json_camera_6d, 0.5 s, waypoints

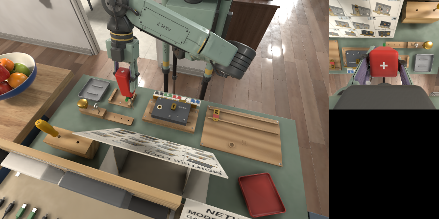R -133 -91 589, -7 76 65, -96 -22 16, 41. Base. Camera 687, -2 -54 -84
{"arm": {"position": [-0.133, -0.091, 0.589], "rotation": [-0.269, 0.610, -0.745, -0.961, -0.224, 0.164], "gripper": 0.041}, "base": [0.000, 0.000, 0.000]}

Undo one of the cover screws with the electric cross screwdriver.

{"arm": {"position": [-0.040, -0.144, 0.625], "rotation": [-0.271, 0.637, -0.722, -0.961, -0.218, 0.169], "gripper": 0.030}, "base": [0.000, 0.000, 0.000]}
